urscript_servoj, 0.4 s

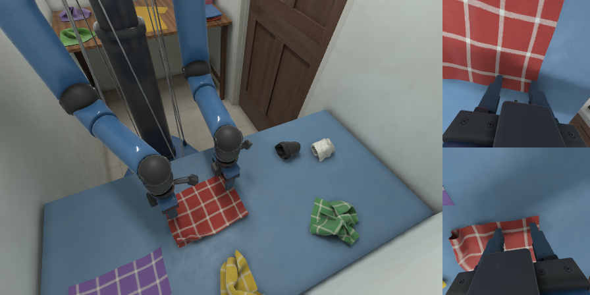R joints -30 17 73 0 -91 111, 482 11 772, 0 -1 -100, -99 -15 0, 50. L joints 0 1 94 0 -96 -81, 446 212 772, 0 -1 -100, -99 -16 0, 50. Torso joints 699. Base. Camera 786 62 1444, -57 22 -79, 33 94 2
servoj([-0.5171, 0.3049, 1.2795, -0.0056, -1.5887, 1.9340]) # right
rq_move(121) # right
servoj([-0.0058, 0.0250, 1.6414, 0.0058, -1.6682, -1.4066]) # left
rq_move(119) # left
set_torso([0.699])
set_base([0.000, 0.000, 0.0000])

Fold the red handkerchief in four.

servoj([-0.5165, 0.3054, 1.2719, -0.0052, -1.5812, 1.9342]) # right
servoj([-0.0055, 0.0260, 1.6327, 0.0057, -1.6588, -1.4072]) # left
